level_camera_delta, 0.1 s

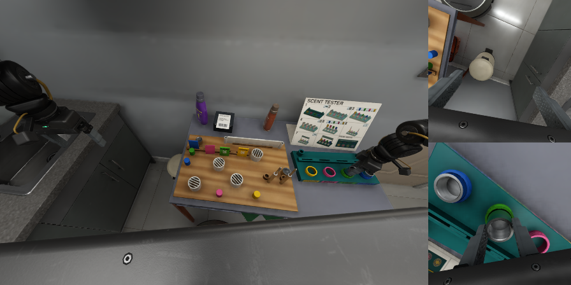R 666 631 286, 1 100 0, -67 0 -74, 38. L -421 375 261, 0 100 0, -100 0 -3, 110. Base. Camera 713, 0 82 57, 100 0 0

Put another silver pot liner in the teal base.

R500514500500500500462 L500500500 B500500500
